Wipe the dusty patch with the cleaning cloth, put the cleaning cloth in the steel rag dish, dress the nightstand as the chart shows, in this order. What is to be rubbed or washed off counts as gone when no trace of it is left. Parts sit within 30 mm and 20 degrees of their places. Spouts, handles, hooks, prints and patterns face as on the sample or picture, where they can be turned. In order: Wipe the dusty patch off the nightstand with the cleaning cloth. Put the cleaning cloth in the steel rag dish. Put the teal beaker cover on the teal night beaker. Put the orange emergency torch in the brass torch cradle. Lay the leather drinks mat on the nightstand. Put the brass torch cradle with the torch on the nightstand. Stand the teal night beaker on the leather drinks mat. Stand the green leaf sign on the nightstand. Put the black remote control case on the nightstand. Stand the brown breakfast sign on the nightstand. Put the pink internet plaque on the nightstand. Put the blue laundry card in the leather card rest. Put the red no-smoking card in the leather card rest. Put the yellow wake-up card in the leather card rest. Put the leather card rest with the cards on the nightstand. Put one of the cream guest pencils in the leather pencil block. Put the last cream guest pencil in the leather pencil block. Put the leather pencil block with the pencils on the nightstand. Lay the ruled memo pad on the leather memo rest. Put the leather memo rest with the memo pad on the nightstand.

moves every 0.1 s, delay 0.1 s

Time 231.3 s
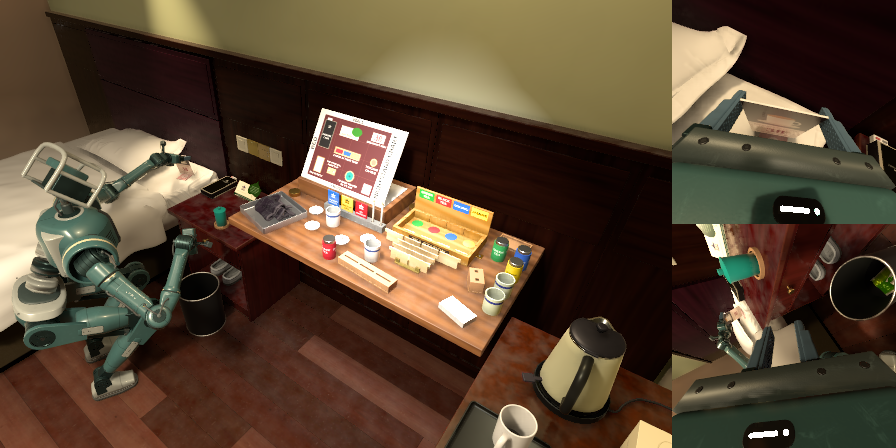C535 R343794635487555583509584446030e337802526 L273780818522535591597501476100e209781718

L493499482498493500500e481482503
L493500479498493500500e483487501
L494500478498494500500e486490500
L495500478498495500500e489493500
L496500478498496501500
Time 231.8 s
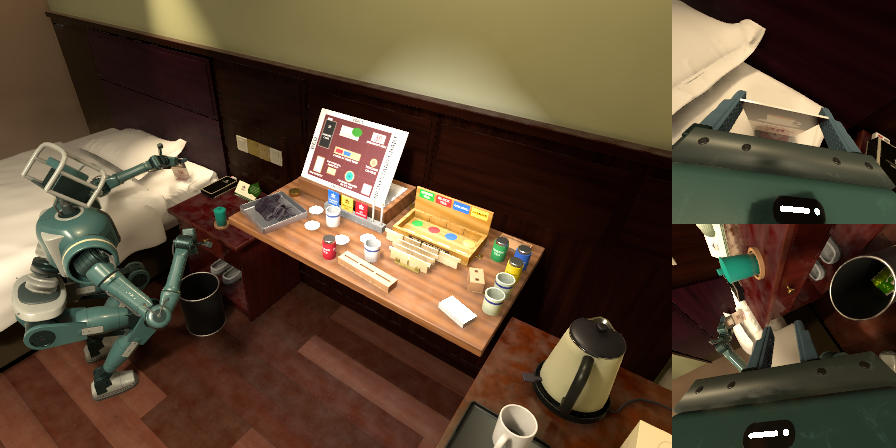C535 R343794635487555583509584446030e337802526 L270780808513538592599501486100e201774719

L497500478498498501500
L497499478498499500500
L497499478498500500500
L498499478499501500500
L498500481500502500500
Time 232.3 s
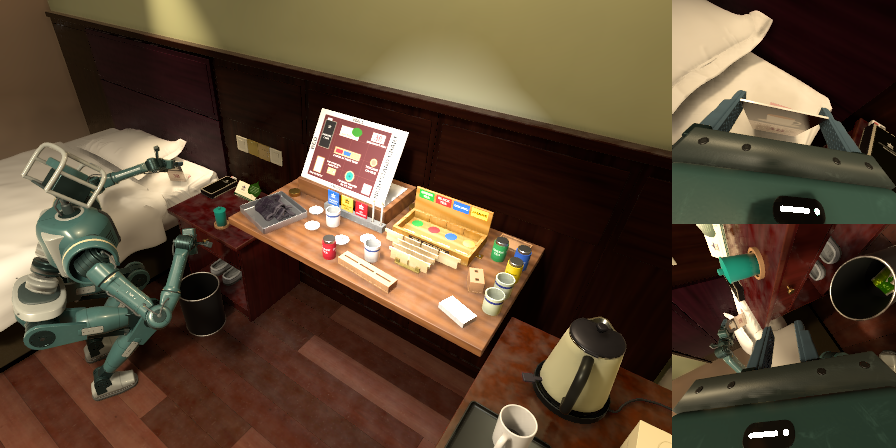C535 R343794635487555583509584446030e337802526 L269779796511541591599501487100e195772718

L498500485500502500500
L499500491
hold
hold
hold
L500494501
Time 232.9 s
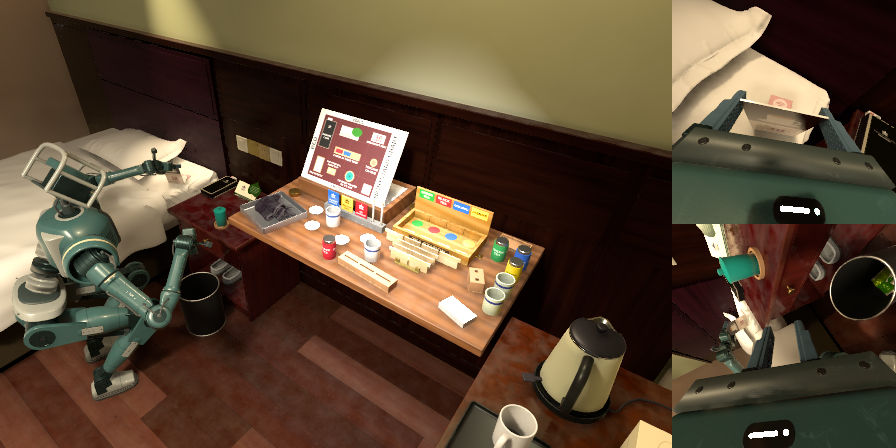C535 R343794635487555583509584446030e337802526 L268780792513541590599501485100e192770717

L501489502
L502488508500501500500
L503491516500502500500
L506495527500503500500
L508498536500504500500
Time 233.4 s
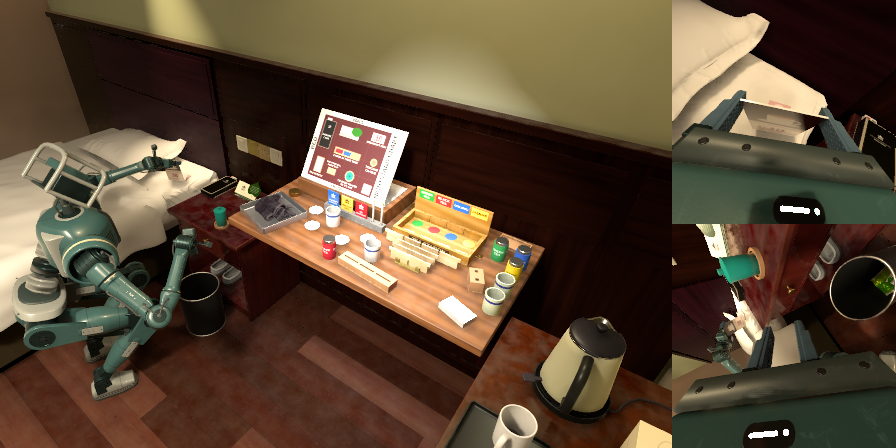C535 R343794635487555583509584446030e337802526 L270775798515541590599501483100e196771718

L509500541500504500500
L509500542500504500500
L509501538500504500500
L507502531500504500500
L504506521
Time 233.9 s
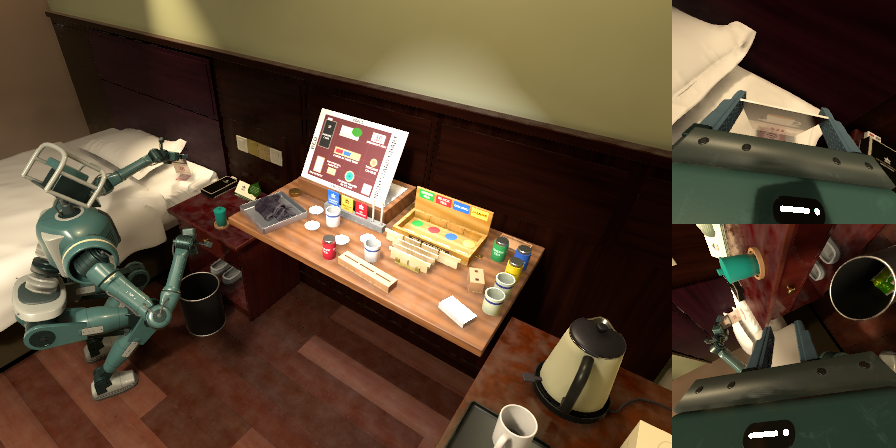C535 R343794635487555583509584446030e337802526 L274775819522542588597501476100e210773720

L502511511
L501513505501501500500
L500511501
L498506495500499500500
L497502489500497500500
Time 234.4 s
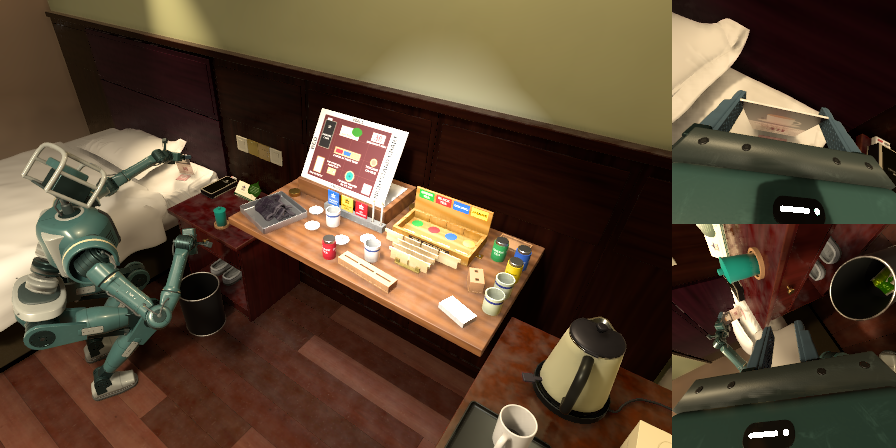C535 R343794635487555583509584446030e337802526 L275781821522541588597501475100e211775720

L495499485500496500500
L495500483500496500500
L495500482500497500500
L495501481499497500500
L495500481499497500500
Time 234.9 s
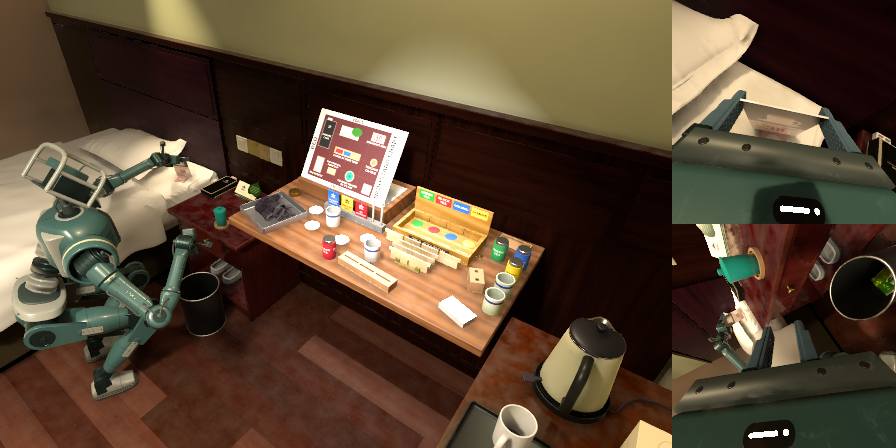C535 R343794635487555583509584446030e337802526 L272781812517541589598501481100e204775719

L496500482500497500500
L496500484500497500500
L497500487
L498500493
hold
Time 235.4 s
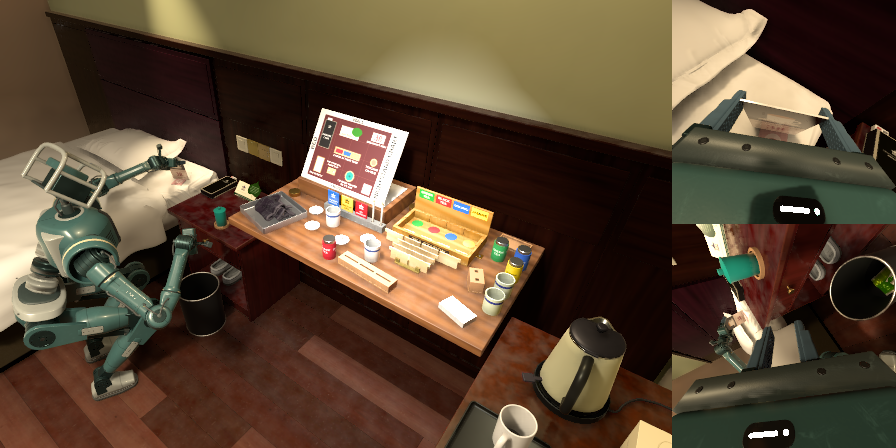C535 R343794635487555583509584446030e337802526 L270781805513542590599501485100e200775718

L501500499
hold
hold
L499500496
L498500490500499500500
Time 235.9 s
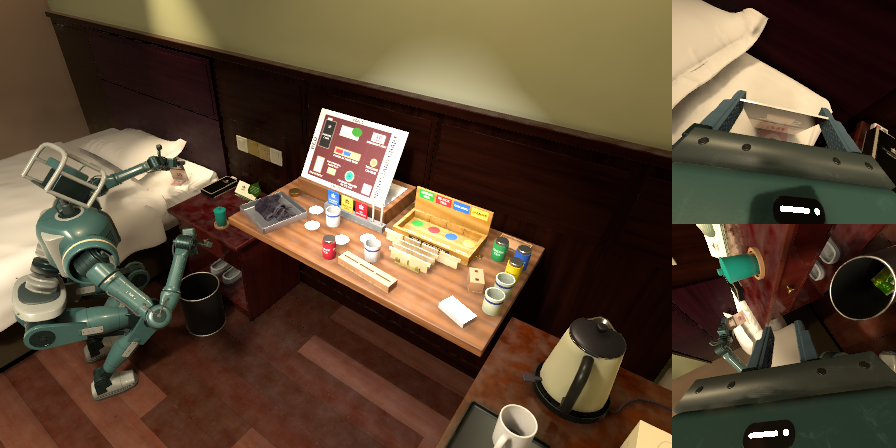C535 R343794635487555583509584446030e337802526 L270781804514542590599501485100e199775718

L497500485
L497500482500499500500
L496499481500499500500
L497500480500499500500
L497500480
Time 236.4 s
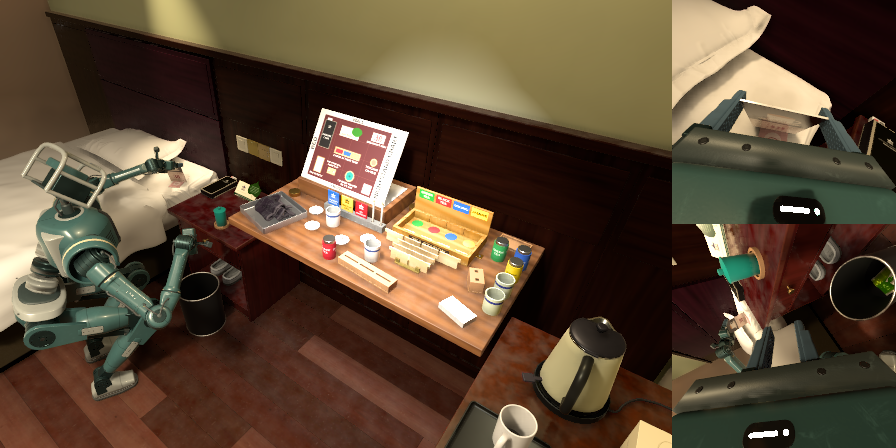C535 R343794635487555583509584446030e337802526 L269781794512541590599501487100e194772717

L497501481
L497500484
L498500487
L499500493
hold
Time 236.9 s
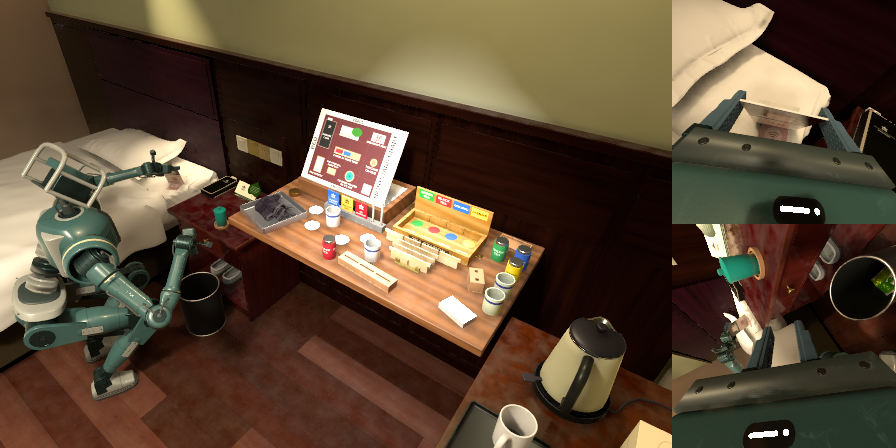C535 R343794635487555583509584446030e337802526 L268781787512541590599501487100e190770716

hold
L501501503
L501501506
L501502507
L501503507
